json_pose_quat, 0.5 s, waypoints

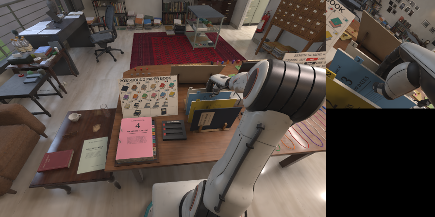R 687 -222 207, 23 3 -97, 97 9 23, 16, tips 21 48 177, 29 85 178, 6 85 178, -18 86 173, -39 89 155. Base. Camera 21 149 802, 68 -5 -73, -8 -100 0
{"arm": {"position": [0.687, -0.222, 0.207], "rotation": [0.075, 0.669, 0.734, 0.088], "gripper": 0.016, "thumb": [0.021, 0.048, 0.177], "index": [0.029, 0.085, 0.178], "middle": [0.006, 0.085, 0.178], "ring": [-0.018, 0.086, 0.173], "little": [-0.039, 0.089, 0.155]}, "base": [0.000, 0.000, 0.000]}

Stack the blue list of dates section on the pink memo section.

{"arm": {"position": [0.687, -0.222, 0.205], "rotation": [0.076, 0.669, 0.734, 0.088], "gripper": 0.007, "thumb": [0.021, 0.052, 0.177], "index": [0.029, 0.080, 0.178], "middle": [0.006, 0.080, 0.178], "ring": [-0.018, 0.081, 0.173], "little": [-0.039, 0.084, 0.155]}}
